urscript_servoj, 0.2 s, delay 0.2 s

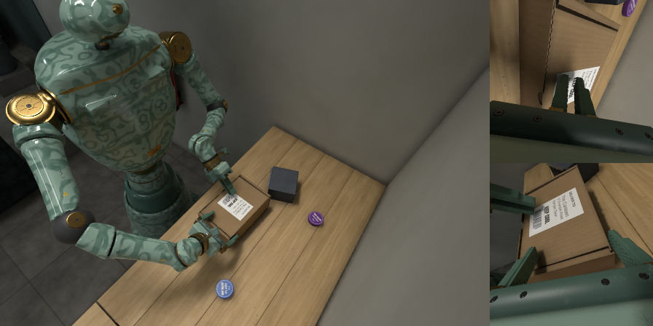R joints 74 25 -107 62 -33 49 -106, 521 -33 83, -3 85 -52, 98 -8 -17, 110. L joints 23 22 -54 117 21 -99 -3, 455 90 98, 70 -3 -71, 71 -2 71, 11. Torso joints 364. Base. Camera 809 -327 977, -36 50 -79, 78 62 4
servoj([1.2922, 0.4405, -1.8653, 1.0811, -0.5713, 0.8593, -1.8451]) # right
rq_move(0) # right
servoj([0.4068, 0.3905, -0.9435, 2.0398, 0.3696, -1.7209, -0.0551]) # left
rq_move(230) # left
set_torso([0.364])
set_base([0.000, 0.000, 0.0000])

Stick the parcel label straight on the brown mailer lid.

servoj([1.2888, 0.4381, -1.8687, 1.0806, -0.5789, 0.8397, -1.8508]) # right
servoj([0.4757, 0.3273, -0.9414, 1.9296, 0.3851, -1.6904, -0.0834]) # left
rq_move(229) # left
set_base([0.000, 0.000, -0.0003])
